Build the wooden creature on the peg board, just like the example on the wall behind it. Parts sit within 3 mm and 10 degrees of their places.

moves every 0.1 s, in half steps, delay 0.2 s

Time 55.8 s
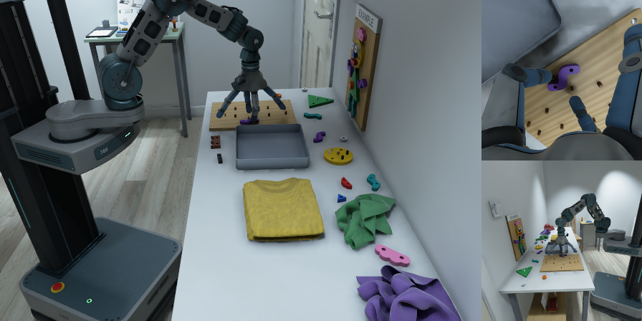C533 R505648561500600500477500597047t500466657i619500643m500532657r381500643e449545535

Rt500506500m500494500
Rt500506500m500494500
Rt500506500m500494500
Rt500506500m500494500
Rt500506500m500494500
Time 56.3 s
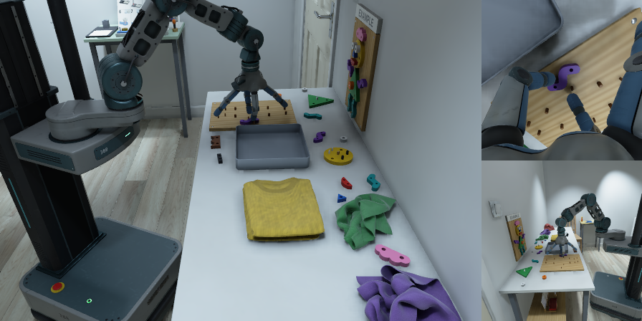C533 R505648561500600500477500597032t500474658i624500638m500525658r376500638e449545535

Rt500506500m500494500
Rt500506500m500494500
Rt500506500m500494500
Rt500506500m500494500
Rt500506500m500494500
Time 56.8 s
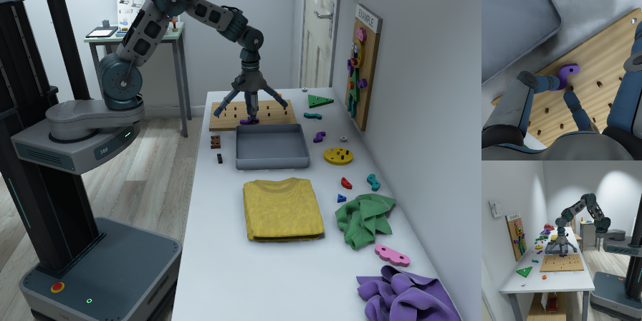C533 R505648561500600500477500597015t500483658i624500638m500517658r376500638e449545535

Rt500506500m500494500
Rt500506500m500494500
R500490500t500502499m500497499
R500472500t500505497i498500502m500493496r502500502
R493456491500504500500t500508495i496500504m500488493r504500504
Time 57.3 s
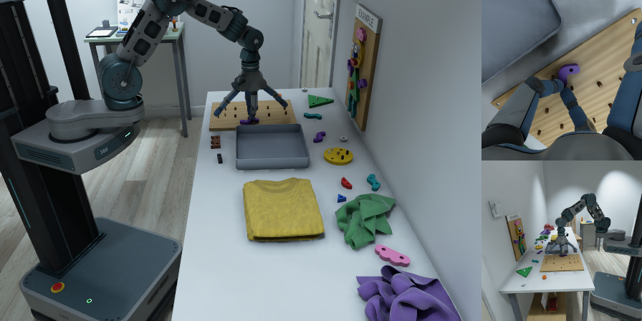C533 R505648561500600500477500597000t500491658i624500638m500509658r376500638e449545535

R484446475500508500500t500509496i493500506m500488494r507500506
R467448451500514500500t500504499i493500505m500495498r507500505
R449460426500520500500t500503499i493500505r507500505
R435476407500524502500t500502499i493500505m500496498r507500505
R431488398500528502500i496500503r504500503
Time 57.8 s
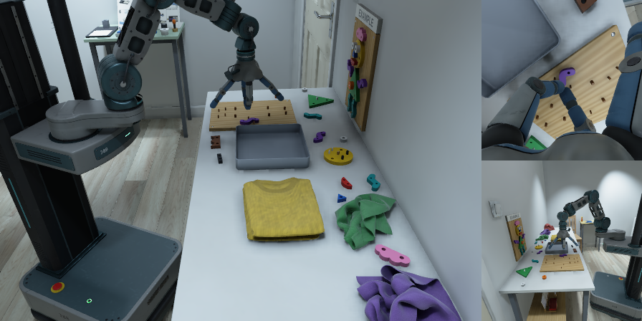C533 R500636554501600500484500599000t500493657i617500644m500508658r383500644e442539530

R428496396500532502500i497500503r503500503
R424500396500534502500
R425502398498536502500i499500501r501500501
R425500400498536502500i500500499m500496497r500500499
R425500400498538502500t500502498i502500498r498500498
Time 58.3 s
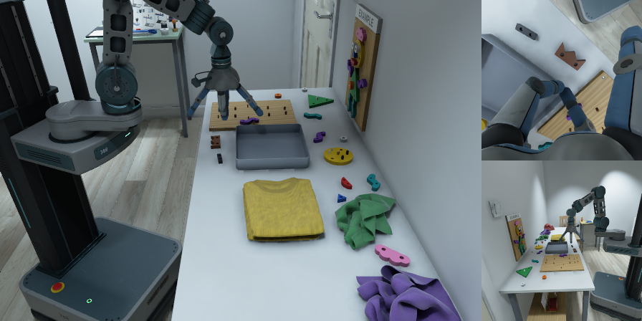C533 R481634528501600501512499599000t500492658i612500648m500508658r388500648e424531513

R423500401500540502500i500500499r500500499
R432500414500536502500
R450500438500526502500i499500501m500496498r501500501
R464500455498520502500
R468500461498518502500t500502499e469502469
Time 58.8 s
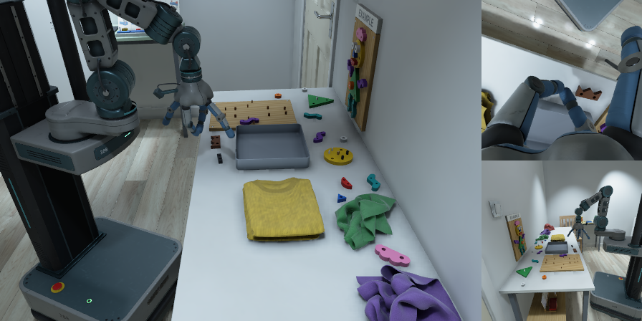C533 R462634503501600501544499590000t500492657i611500647m500508657r388500647e403529502

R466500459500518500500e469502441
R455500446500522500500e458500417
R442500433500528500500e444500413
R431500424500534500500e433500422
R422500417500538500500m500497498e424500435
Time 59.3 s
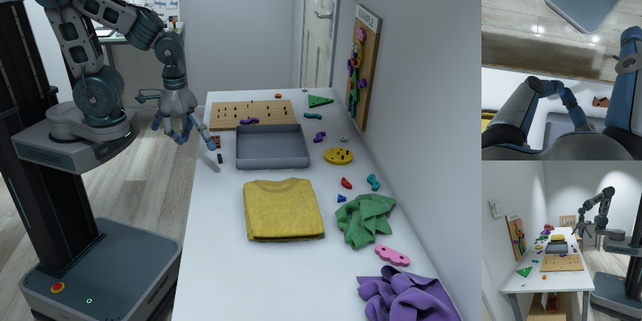C533 R452634491500600500560500580000t500492657i612500648m500508657r388500648e393530490

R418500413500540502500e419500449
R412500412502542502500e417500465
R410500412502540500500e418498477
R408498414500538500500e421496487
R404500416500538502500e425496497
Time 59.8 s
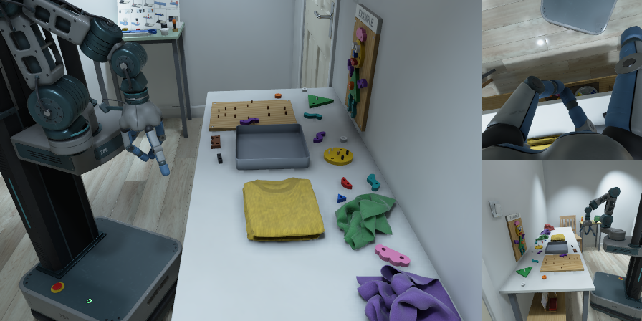C533 R431634469500600500584499554000t500492657i612500648m500508657r388500648e373530475

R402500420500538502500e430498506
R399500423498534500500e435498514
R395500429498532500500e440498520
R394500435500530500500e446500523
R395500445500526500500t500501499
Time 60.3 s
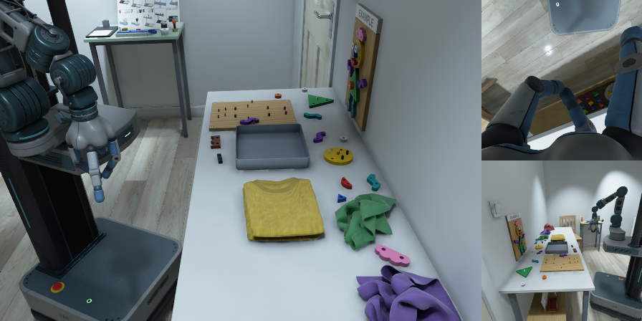C533 R406634448501600500597499525000t500492657i612500648m500508657r388500648e353529474

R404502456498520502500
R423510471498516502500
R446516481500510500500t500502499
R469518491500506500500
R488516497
